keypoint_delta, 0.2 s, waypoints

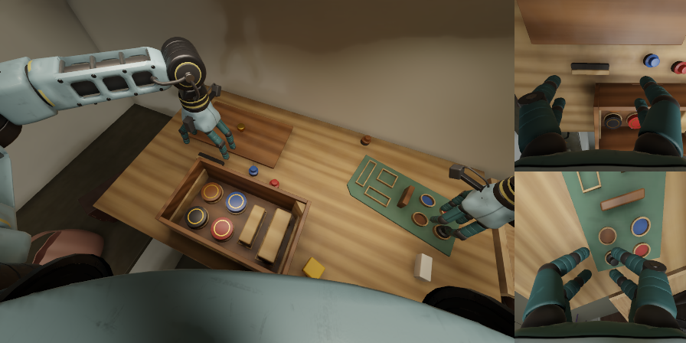R 444 458 137, 2 100 1, 81 -2 59, 28, tips 18 -22 131, 19 23 131, -19 22 131, -19 -21 131. L -132 435 343, 0 100 -1, 91 0 -42, 108, tips 18 62 131, 19 -62 131, -19 -62 131, -19 62 131. Base. Camera 1353, 0 87 50, 100 0 0

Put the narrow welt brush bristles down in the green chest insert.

R441483526500500502493500497t500500500i500500500m500500500r500500500 L488529516505500500496498504t500499500i500500500m500500500r500500500 B500500500
